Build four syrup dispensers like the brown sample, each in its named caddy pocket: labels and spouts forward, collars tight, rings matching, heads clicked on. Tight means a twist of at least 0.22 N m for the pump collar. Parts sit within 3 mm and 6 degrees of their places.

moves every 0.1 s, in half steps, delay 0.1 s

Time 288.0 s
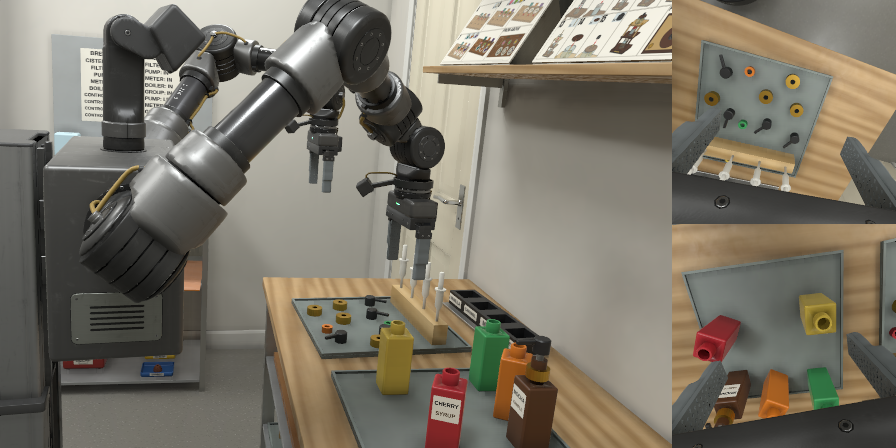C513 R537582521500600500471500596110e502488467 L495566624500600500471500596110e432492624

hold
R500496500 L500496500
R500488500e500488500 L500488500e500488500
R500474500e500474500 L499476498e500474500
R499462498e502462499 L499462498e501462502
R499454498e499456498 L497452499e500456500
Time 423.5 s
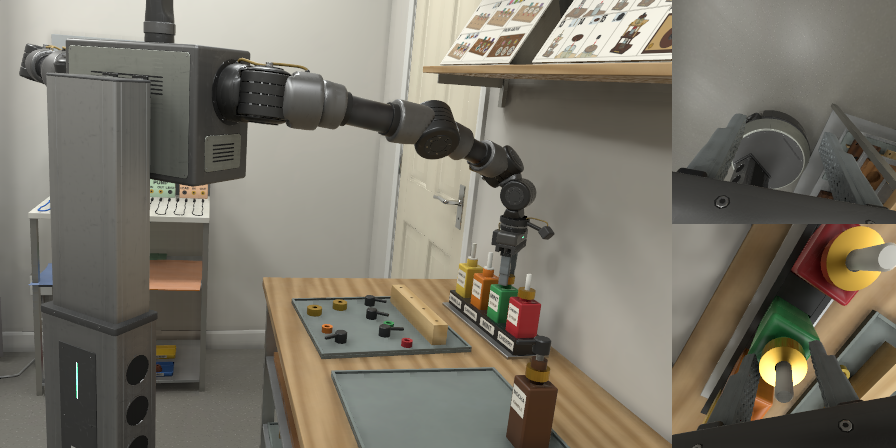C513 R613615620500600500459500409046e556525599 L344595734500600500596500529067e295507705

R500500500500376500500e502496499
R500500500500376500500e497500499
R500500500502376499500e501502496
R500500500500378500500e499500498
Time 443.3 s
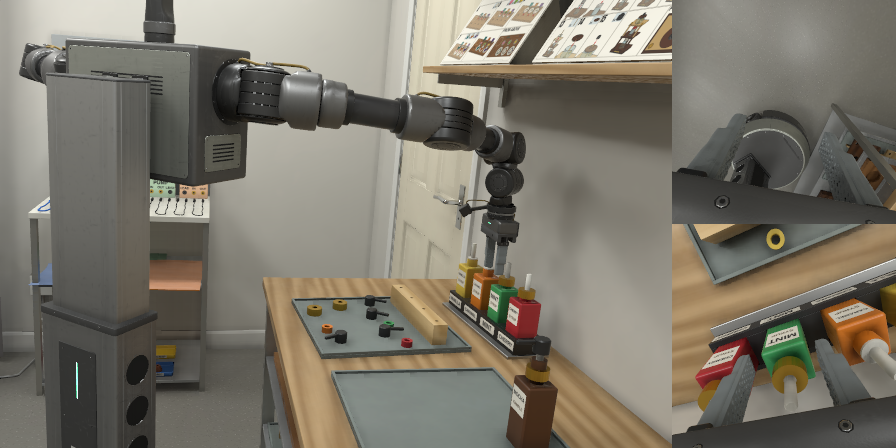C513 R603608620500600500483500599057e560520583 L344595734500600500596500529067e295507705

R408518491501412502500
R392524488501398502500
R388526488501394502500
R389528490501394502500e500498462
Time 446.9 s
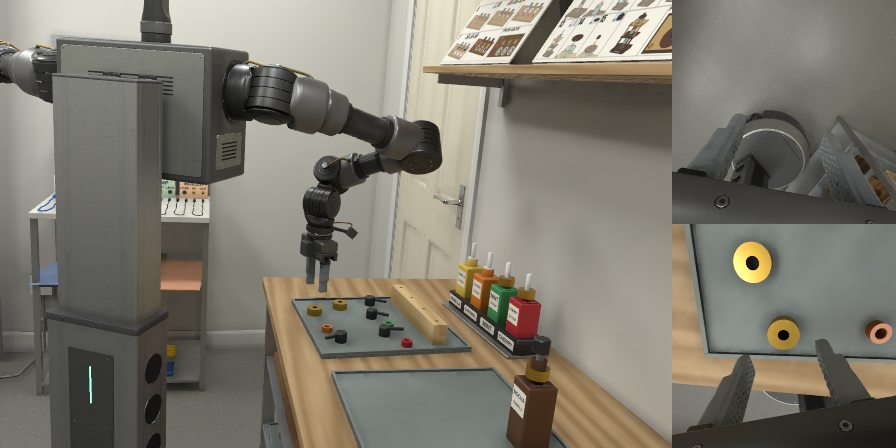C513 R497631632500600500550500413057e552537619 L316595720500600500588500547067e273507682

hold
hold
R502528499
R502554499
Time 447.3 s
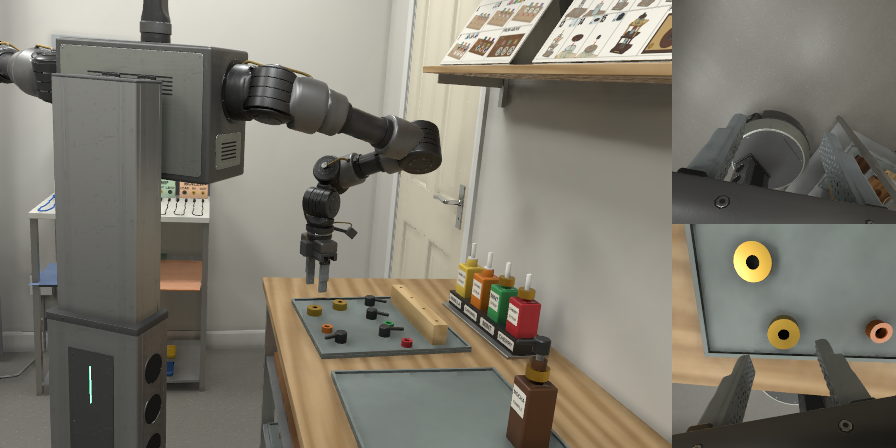C513 R497631632500600500550500413057e552537619 L316595720500600500588500547067e273507682

R502566499
R501562502
R501550502
R500536500
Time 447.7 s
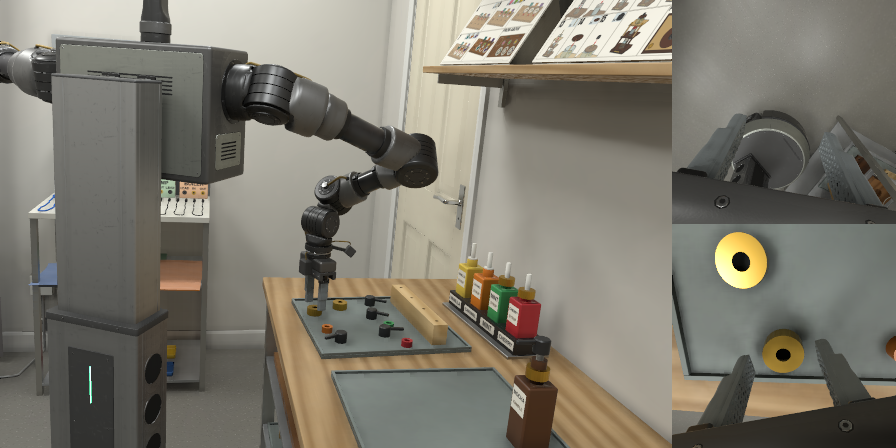C513 R497645632500600500550500413057e550545617 L316595720500600500588500547067e273507682

R500518500
hold
hold
R500500500500500500460
R500500500500500500460
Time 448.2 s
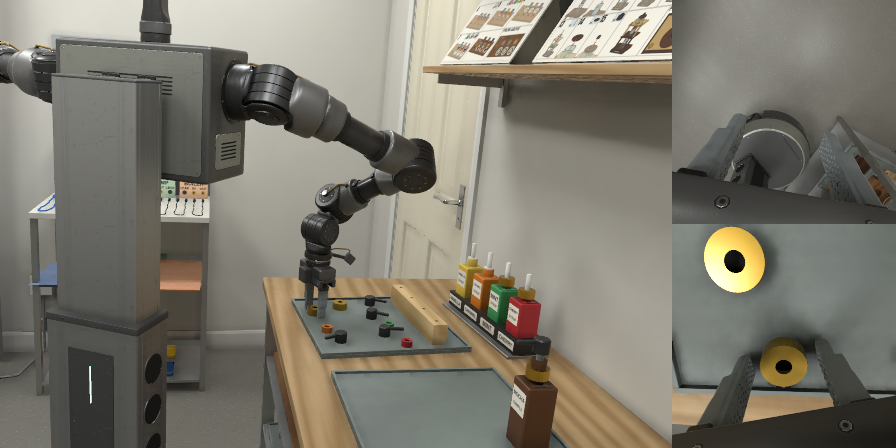C513 R497648632500600500550500413057e549548616 L316595720500600500588500547067e273507682

R500500500500500500460
R499500498500500500460
R500500500500500500463
hold
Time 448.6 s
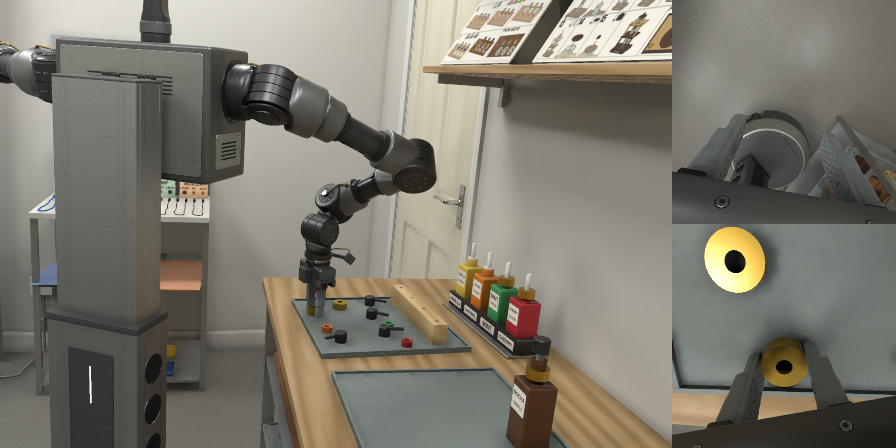C513 R497648632500600500550500413037e549548616 L316595720500600500588500547067e273507682

hold
hold
R515470499500494500500
R535440503500486500500
R570434507500470500500e542428456
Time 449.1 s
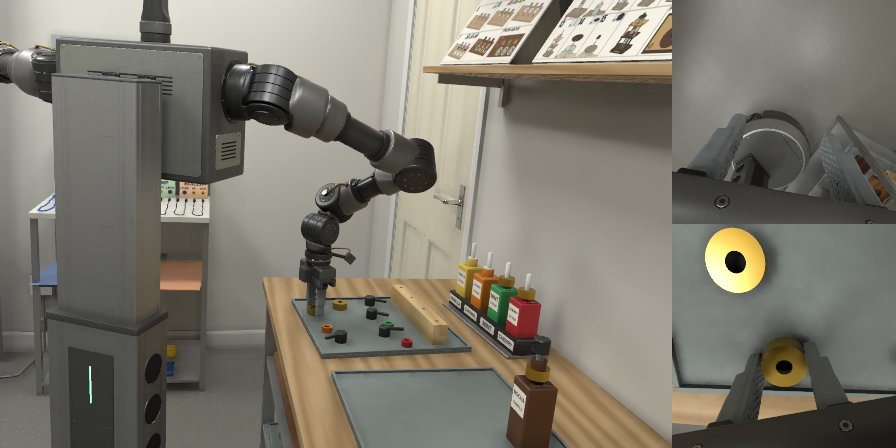C513 R498646632500600500551500414037e550546615 L316595720500600500588500547067e273507682

R600446508498456501500e545426434
R620450509498448501500e542430418
R624450510500446500500e533434419
R622450511500446500500
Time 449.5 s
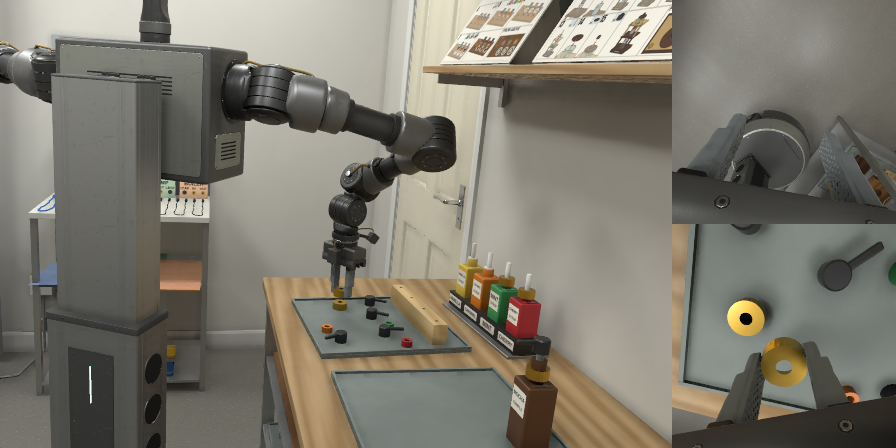C513 R517634634500600500573500432037e559532603 L316595720500600500588500547067e273507682

R620450511500446500500
R621450513500444500500
R620450511499446498500
R620452511499446498500
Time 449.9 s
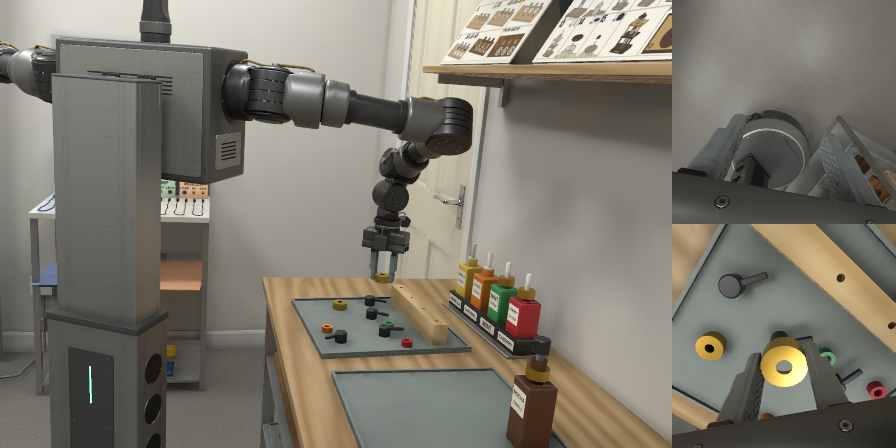C513 R542623636499600500594501465037e563521589 L316595720500600500588500547067e273507682

R623452513500444500500
R623450513500444500500
R620450511499446498500
R620450511499446498500e498476526
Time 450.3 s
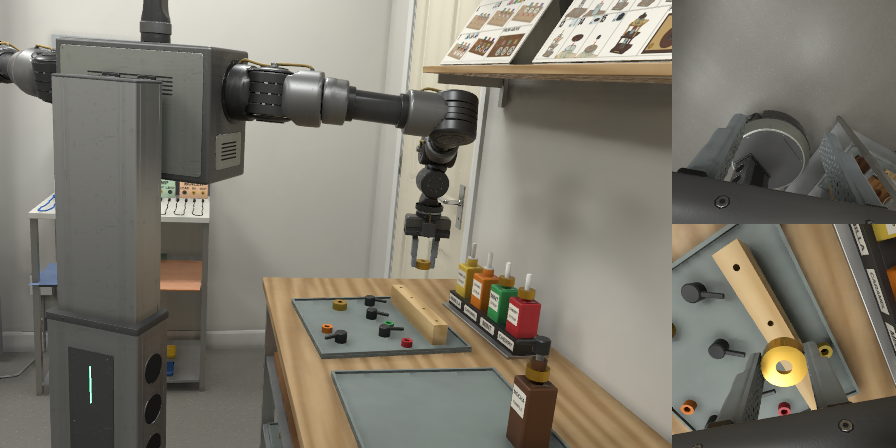C513 R567613638499600500600501503037e563517585 L316595720500600500588500547067e273507682

R620450511499446498500
R620450511499446498500
R616456511499446498500
R597462511499456498500e486480587
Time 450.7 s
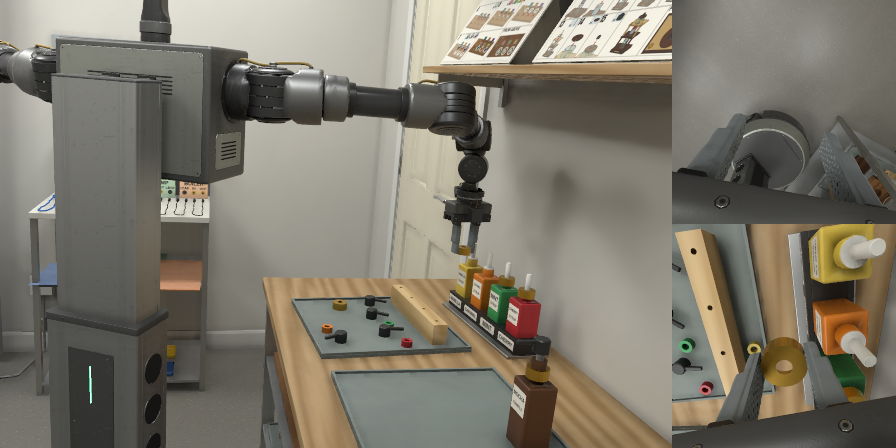C513 R592603640499600500592501540037e563512592 L316595720500600500588500547067e273507682

R573470509499466496500
R542480507499480496500
hold
hold
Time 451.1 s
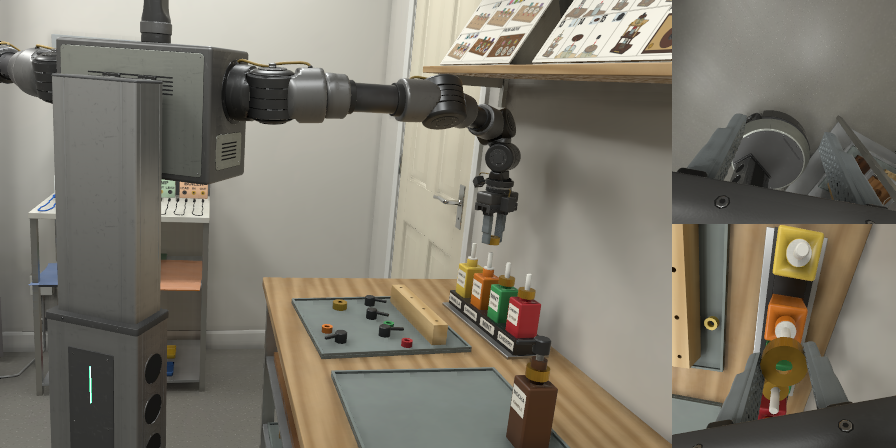C513 R608596642500600500579500561037e560510607 L316595720500600500588500547067e273507682

hold
hold
hold
R498526501
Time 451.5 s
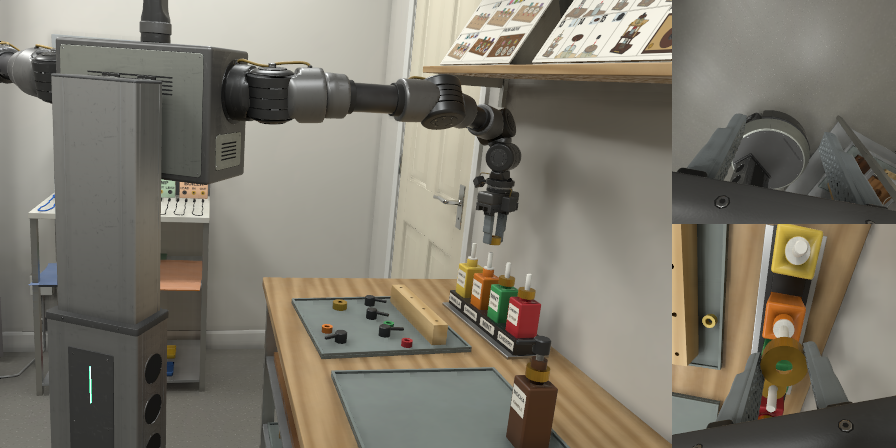C513 R608596642500600499579500562037e560510608 L316595720500600500588500547067e273507682

R498550501
R500554500
R500544500
R500544500
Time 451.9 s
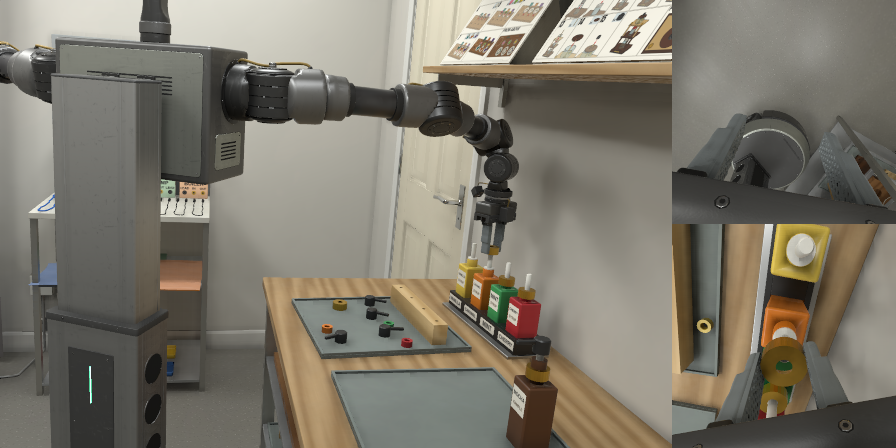C513 R608604642500600499579500562037e559515610 L316595720500600500588500547067e273507682

R500546500502500499500
R500540500
R500530500
R500516500
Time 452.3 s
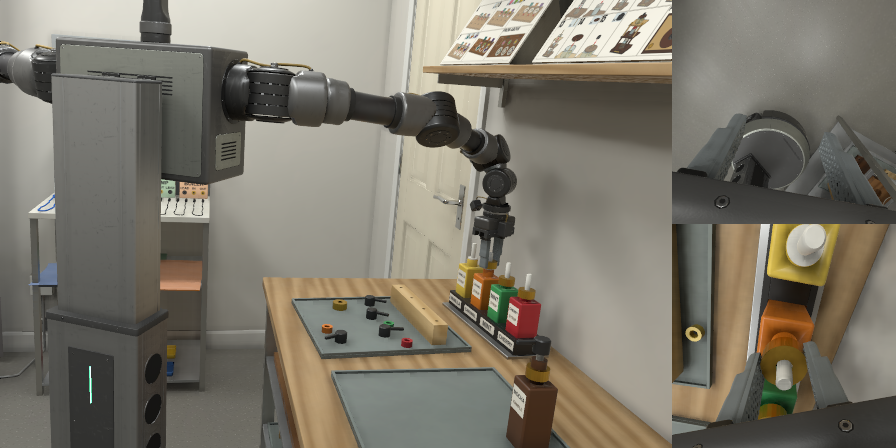C513 R608613642500600500579500562037e558521611 L316595720500600500588500547067e273507682

hold
hold
hold
R500506500501548502500
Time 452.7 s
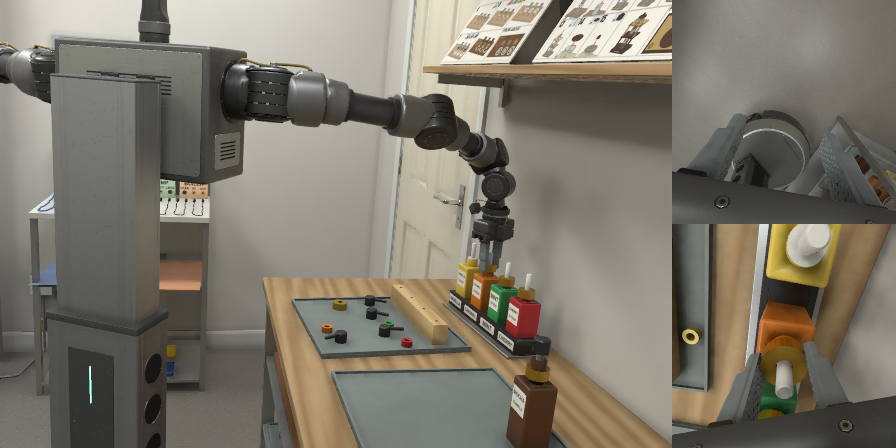C513 R608614642501600500579499562036e558522611 L315595720500600500588500547067e273507682

R500506500500598500500
R500506500500622500500
R500506500498624501500
R500506500499624503500
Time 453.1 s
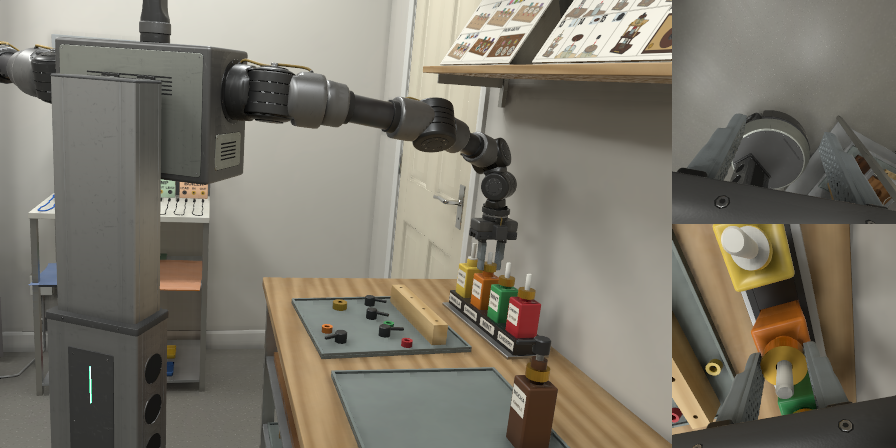C513 R608614642501600500599499512036e557524612 L316595720500600500588500547067e273507682

R499506498500624500500e496516512
R497506499500624500500e502504495
R499506498501624502500e502498495
R499506498501622502500
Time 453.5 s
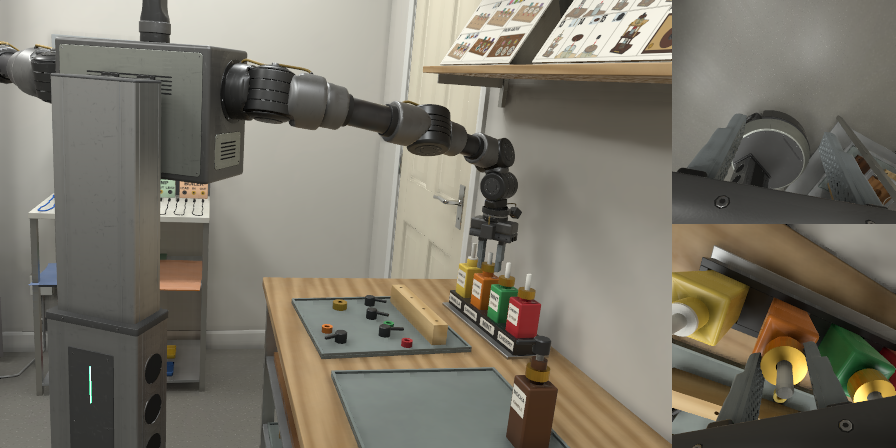C513 R608615642501600500572500430036e556527615 L315595720500600500588500547067e273507682

R498506501500622500500e501506502
R498508501500624500500e501506502
R498508501501624502500e500502500
R500506500501624502500e498500501
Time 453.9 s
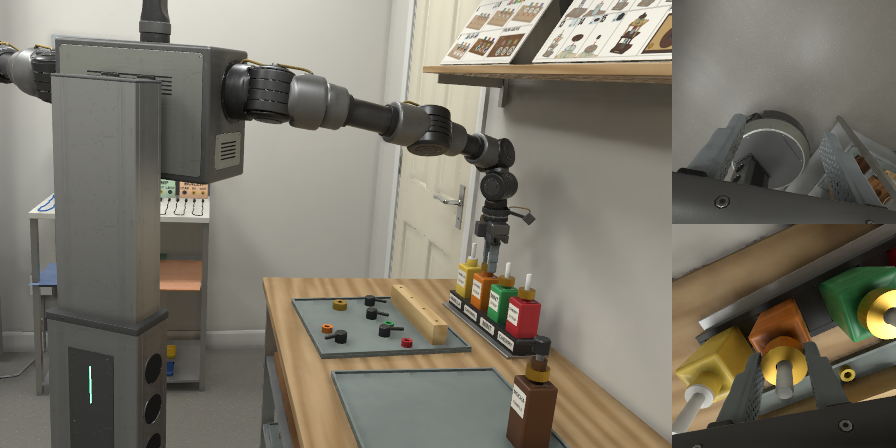C513 R608615642501600500504500400036e556527615 L316595720500600500588500547067e273507682

R499506503501624502500e498502501
R499506503501624502500e498502501
R499506503500624500500e501500497
R498506501500624500500e501504497
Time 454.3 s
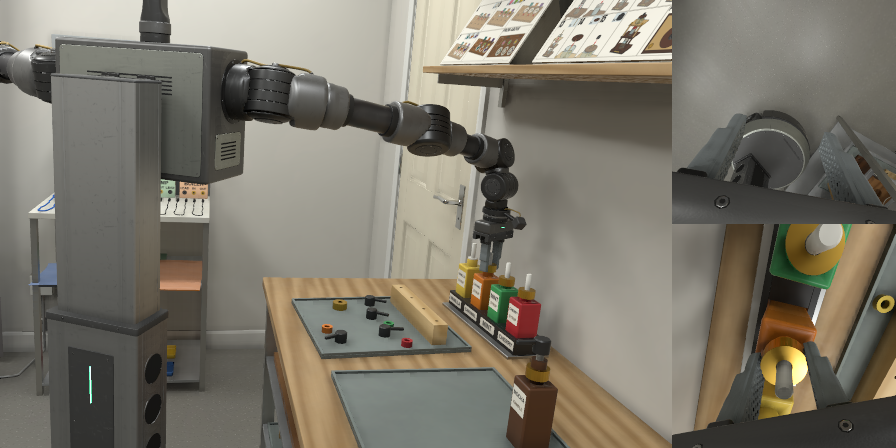C513 R608615642500600500425500434036e556527615 L316595720500600500588500547067e273507682

R500506500502624499500e503506497
R501508502502622499500e502506499
R501508502500624500500e498502501
R501506502500624500500e499504503
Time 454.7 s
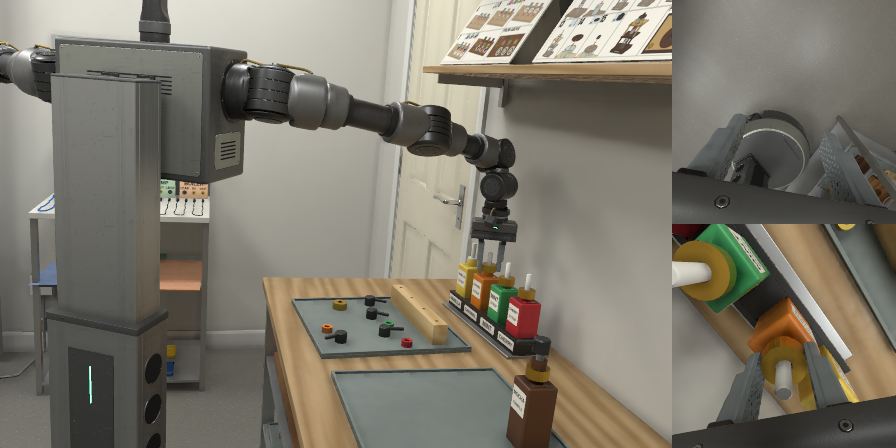C513 R607615642500600500404500527036e556527615 L316595720500600500588500547067e273506682

R503506501500624500500e500500500
R503506501500624500500e501500502
R501506502500616500510
R500506500500576500500e500504500
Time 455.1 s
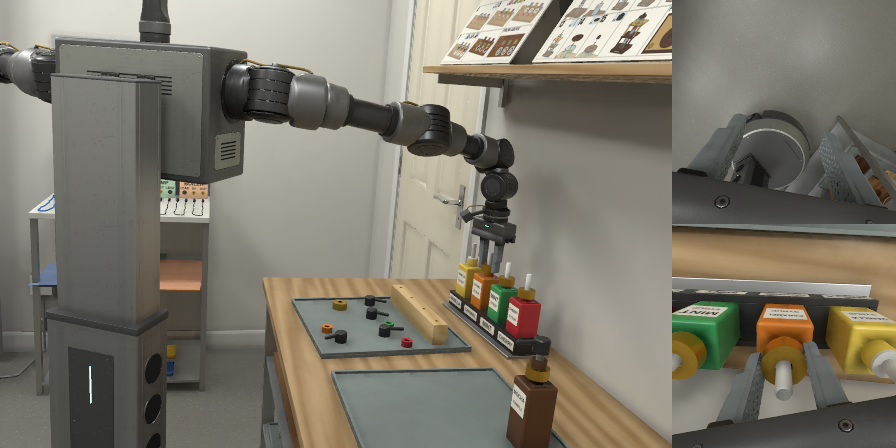C513 R608615642500600500449500586036e556527615 L315595720500600500588500547067e273507682

hold
hold
R500498500500492500500
R500498500499452498500
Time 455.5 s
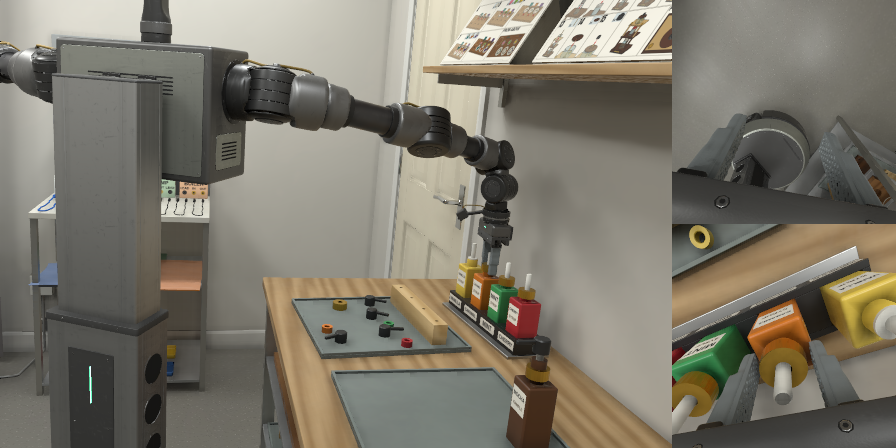C513 R608616642500600500491500600046e556527615 L316595720500600500588500547067e273507682

R501500502499406498500
R500500500500382500500
R500500500501378502500
R499500498500378500500
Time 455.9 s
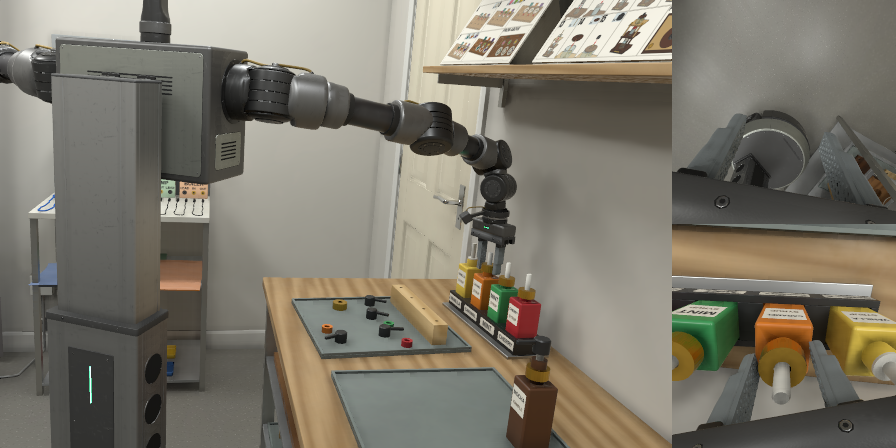C513 R608616643500600500440500580046e557525613 L316595720500600500588500547067e273507682

R500498500500378500500
R499498498500376500500
R500500500500378500500e502494499
R500500500500378500500
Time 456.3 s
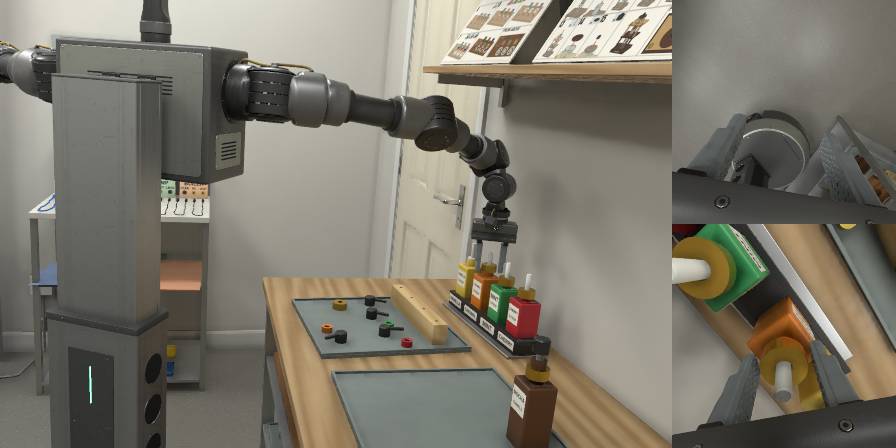C513 R608616642500600500400500504046e558522612 L316595720500600500588500547067e273507682

R500500500500378500500e498504501
R500500500500378500500
R500500500500378500500e498500501
R500498500500376500500e501500502
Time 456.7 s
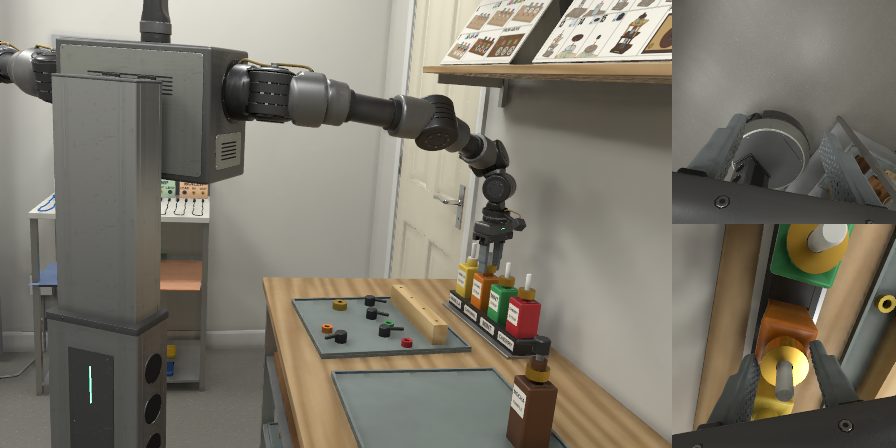C513 R608616642500600500433500426046e558522612 L316595720500600500588500547067e273507682

R500498500500378500500
R500500500500378500500e498500501
R500500500500378500500e499504503
R500500500500378500500e498502501
